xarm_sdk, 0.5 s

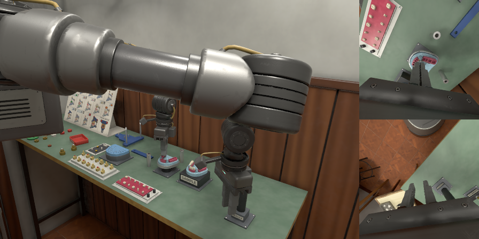R 503 -268 138, 0 1 -100, 15 99 1, 23. L 507 172 93, 0 0 -100, 67 74 0, 1. Base. Camera 115 -726 587, 43 84 -34, 89 -45 2
right.set_servo_cartesian([502.7, -268.3, 138.0, 179.6, 0.0, 171.4])
right.set_gripper_position(175)
left.set_servo_cartesian([506.5, 171.9, 92.6, -179.8, 0.0, 137.6])
left.set_gripper_position(11)
base.move(0.0, 0.0, 0.0)

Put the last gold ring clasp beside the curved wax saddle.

right.set_servo_cartesian([502.6, -268.2, 138.0, 179.6, 0.0, 171.4])
left.set_servo_cartesian([510.3, 177.0, 90.9, -180.3, -0.1, 160.8])
left.set_gripper_position(0)
